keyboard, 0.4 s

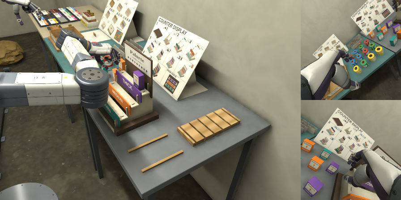R -177 498 952, 31 94 16, 84 -35 41, 35, tips 15 22 124, 24 72 126, 7 72 126, -10 40 66, -21 39 59. L -621 391 1233, 17 98 6, -92 18 -36, 76, tips 15 -1 125, 24 -92 125, 6 -92 125, -10 -40 66, -21 -39 59. Base. Camera 664, 0 59 81, 100 0 0

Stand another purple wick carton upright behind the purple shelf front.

R> d30 f49 w46 k1 e2 j2 x1 L> x1
